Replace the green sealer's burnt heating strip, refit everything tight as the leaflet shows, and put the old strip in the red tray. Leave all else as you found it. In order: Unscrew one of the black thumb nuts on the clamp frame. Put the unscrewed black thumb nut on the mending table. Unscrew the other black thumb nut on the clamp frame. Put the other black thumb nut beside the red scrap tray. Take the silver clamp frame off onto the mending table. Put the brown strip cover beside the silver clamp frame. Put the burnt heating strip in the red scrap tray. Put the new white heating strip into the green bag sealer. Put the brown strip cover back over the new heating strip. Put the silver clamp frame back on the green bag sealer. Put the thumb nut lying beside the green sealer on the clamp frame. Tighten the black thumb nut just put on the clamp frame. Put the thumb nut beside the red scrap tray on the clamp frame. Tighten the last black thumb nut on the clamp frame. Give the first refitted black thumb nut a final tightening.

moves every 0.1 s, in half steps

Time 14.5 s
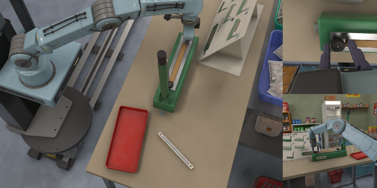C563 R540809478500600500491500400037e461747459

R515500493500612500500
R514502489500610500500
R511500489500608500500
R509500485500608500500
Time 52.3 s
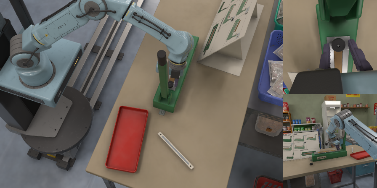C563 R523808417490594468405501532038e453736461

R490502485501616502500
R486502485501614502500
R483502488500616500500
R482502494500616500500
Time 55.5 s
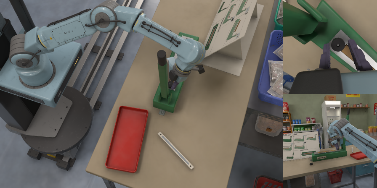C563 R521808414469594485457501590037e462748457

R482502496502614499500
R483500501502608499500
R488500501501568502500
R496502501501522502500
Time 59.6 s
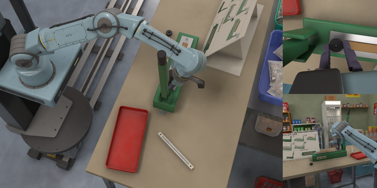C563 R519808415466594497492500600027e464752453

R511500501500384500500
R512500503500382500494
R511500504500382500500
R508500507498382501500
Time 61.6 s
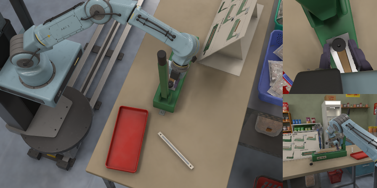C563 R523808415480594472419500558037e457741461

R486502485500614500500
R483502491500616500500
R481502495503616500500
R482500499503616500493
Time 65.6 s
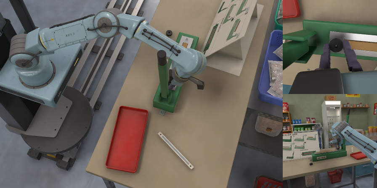C563 R519808415466594499498500600027e464753453

R513500500500388500500
R512500503500380500495
R512500506500382500500
R511500507500382500500
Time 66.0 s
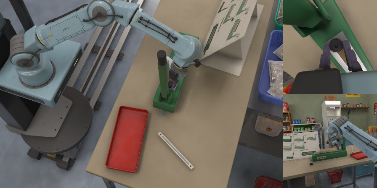C563 R521808416480594473421501562026e459745461

R507500509498382501500
R506500511498382501500
R504498512500382503500e446428479
R501498512500382503500
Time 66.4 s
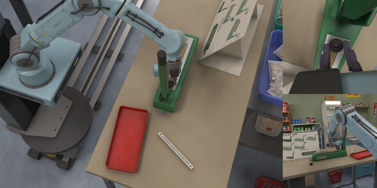C563 R522808418505594466401500488027e448730462

R499498511500388500500
R496498511500392500500
R499498508498422501500
R503498508498466501511
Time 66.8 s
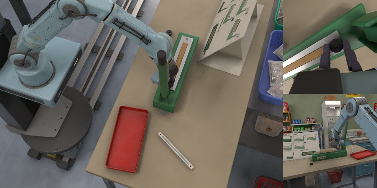C563 R521808421526594479436500423026e439720450

R510498503500520500500
R513498497500572500500
R510500490500602500500
R508500484500612500500
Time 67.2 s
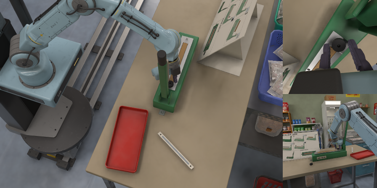C563 R523807420515594470410500456038e445725458

R502500480500616500500
R499502483501616502500
R495502484501618502500
R491502482500616500500
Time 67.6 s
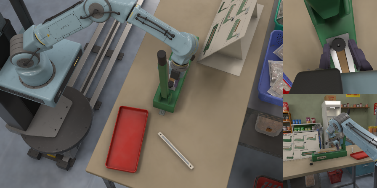C563 R523807416482594471415500552038e457740462

R486502485500614500500
R483500488501616502500
R484502492501616502500
R482502499500616500500
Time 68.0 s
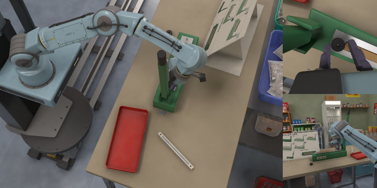C563 R519808414466594495487501599038e463751454

R485500504500592500493
R494500505503546500500
R501500504502490499485
R507500502500432500500
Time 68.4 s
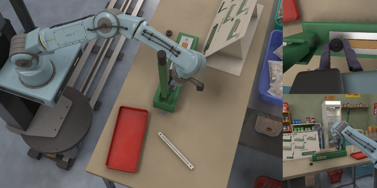C563 R518808415466594502505500600027e464752452

R511500501500394500500
R512500503500382500500
R512500506500382500495
R511500507500382500500
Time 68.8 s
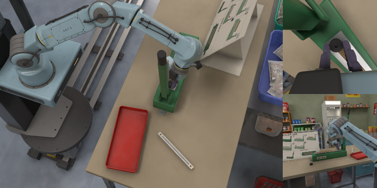C563 R521808416477594475427501569026e460746460

R510500510500380500500
R507500512500380503500
R504500512500382503500
R501500512498384501500
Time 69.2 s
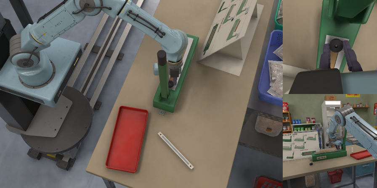C563 R522808418505594466401500485026e450731463

R499498511498386501500
R496498511500390500500
R496496511500408500500
R499492506500448500500
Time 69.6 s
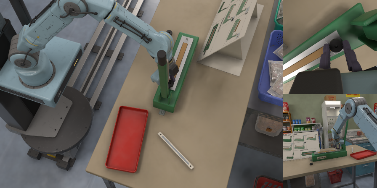C563 R521807421526594478437500422026e440720452

R501492502
R501494502
R501496502500500497500
hold
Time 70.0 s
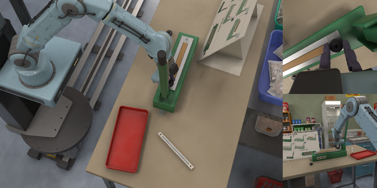C563 R521806421527594479439500421026e438719450

hold
R500478500
R494458499500500500500
R478454497500494500500
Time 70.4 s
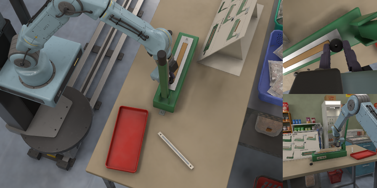C563 R520800421528594479440500420026e436717450

R458468495500488500500
R429492490500480500500
R409518490501474502500
R406538490501474502500
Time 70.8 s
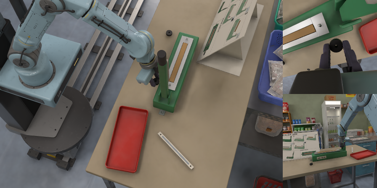C563 R507800419530594483451500413026e424709446

R417550491500478500500
R441550496500484500500
R462546497500490500500
R475546497500494500500
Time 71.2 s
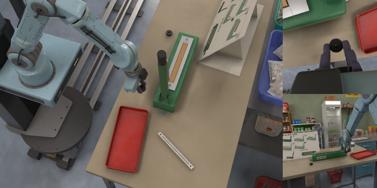C563 R492811418532594488464500407026e419706442

R482550499500494500500
R488552497
R492550499
R496544501
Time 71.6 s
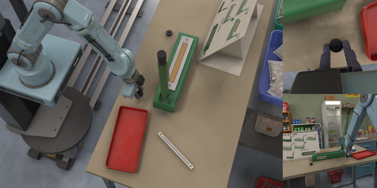C563 R489823418532594489466500406026e424710439

R497540500
R500524500
hold
R500500500500498500500
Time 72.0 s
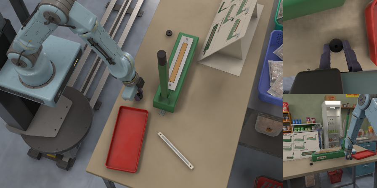C563 R489827418533594488466500406026e428712438

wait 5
R500502500
hold
hold
R500502500500500500510
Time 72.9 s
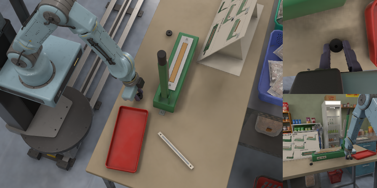C563 R489827418533594489467500406026e427712438

R500502500500500500505
hold
hold
R501498502500500500506
